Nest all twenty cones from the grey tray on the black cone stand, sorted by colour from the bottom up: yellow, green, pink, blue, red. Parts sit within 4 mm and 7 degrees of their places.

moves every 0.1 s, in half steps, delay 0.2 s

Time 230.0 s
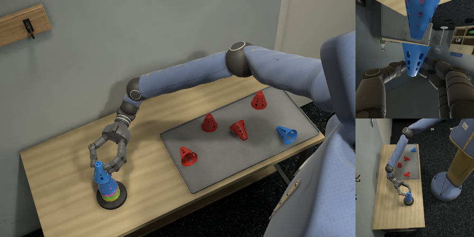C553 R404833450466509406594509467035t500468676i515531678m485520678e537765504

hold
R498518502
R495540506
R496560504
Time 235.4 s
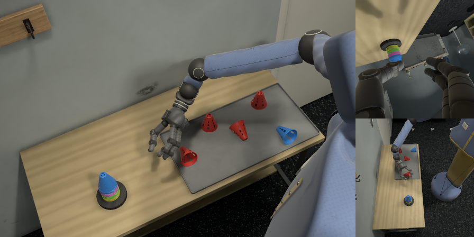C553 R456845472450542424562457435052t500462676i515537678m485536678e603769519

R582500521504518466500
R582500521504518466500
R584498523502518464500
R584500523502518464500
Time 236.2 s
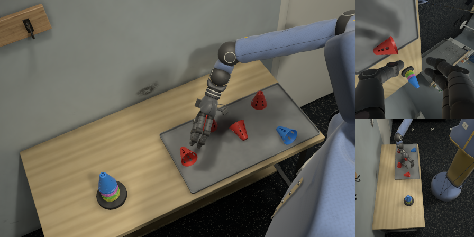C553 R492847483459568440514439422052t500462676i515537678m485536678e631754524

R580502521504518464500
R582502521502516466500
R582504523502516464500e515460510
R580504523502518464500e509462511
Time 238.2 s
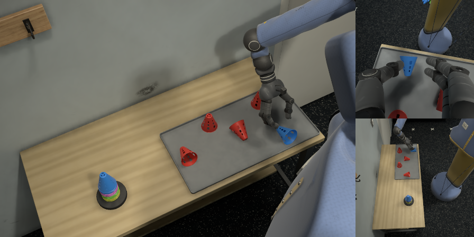C553 R579860511528583452415499448052t500462676i515537678m485536678e638721532

hold
R498496498
R498500498
R498516502
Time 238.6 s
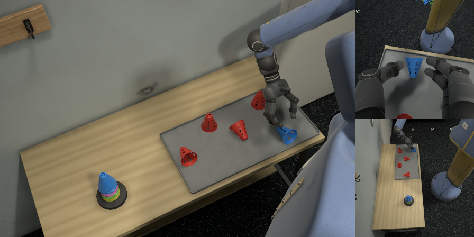C553 R582861512529583452414500448052t500462676i515537678m485536678e638719532

R498536504
R498554504
R500562500
R502558498
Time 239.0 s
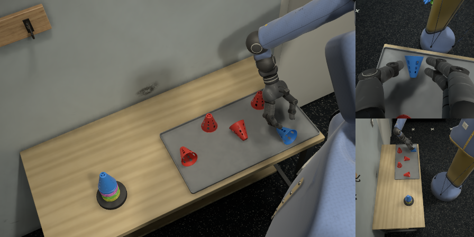C553 R582864512529583452415500448052t500462676i515537678m485536678e635722533

R500546498
R500536498
R500528496
R500516496
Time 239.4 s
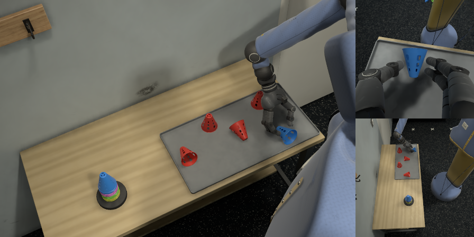C553 R581878513530583452415500448052t500462676i515537678m485536678e629728533

R500504498
hold
hold
Rt500504500i500496500m500496500
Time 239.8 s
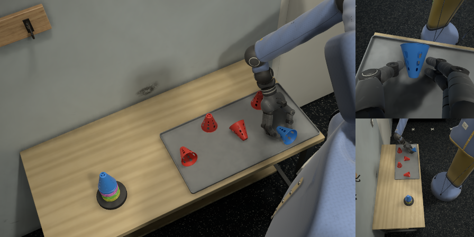C553 R582882513529583452415500448052t500462676i515537678m485536678e628731532

Rt500505500i500495500m500495500
Rt500505500
Rt500505500i500495500m500495500
Rt500499500i500501500m500495500
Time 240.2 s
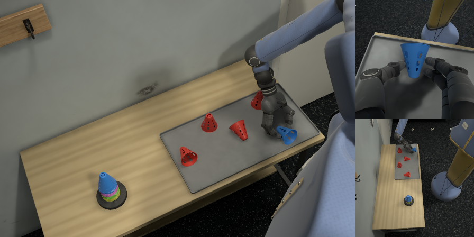C553 R582882513529583453415500448046t500465677i515534678m485533678e628731532

hold
Rm500495500
Rm500496500
Rm500496500
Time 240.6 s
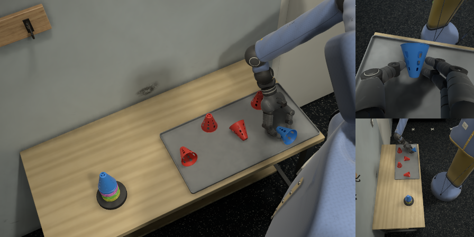C553 R582882513529583453415500448044t500465677i515535678m485528678e628731532

Rm500495500
Rt500501500m500499500
Rt500505499i500497499m500498499
Rt500508498i500494499m500496498
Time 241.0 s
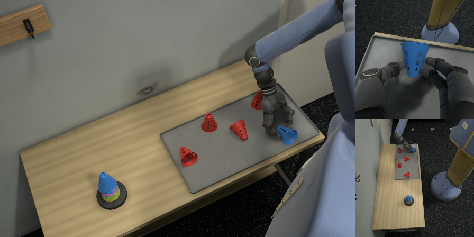C553 R582882513529583453415500448042t500464677i515535678m485524678e628731532

Rt500510498i500492499m500494498
R500492498i500493499m500493498
R500476498t500509498i500492499m500492498e502486502
R500454498i500492498
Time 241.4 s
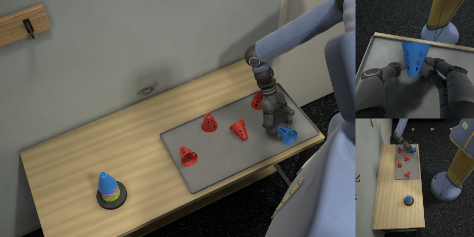C553 R582882513529583452415500448038t500468676i515533678m485523677e628731532

R498428498t500509498
R500414496
R500420498
R500440498
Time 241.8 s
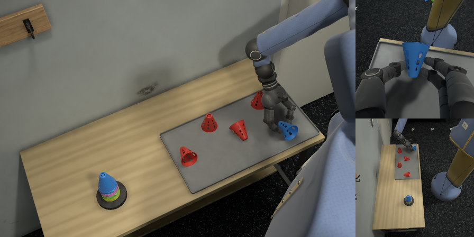C553 R581871513529583453415500448036t500468676i515532678m485522677e632725533

R498466498
R500486498
hold
hold
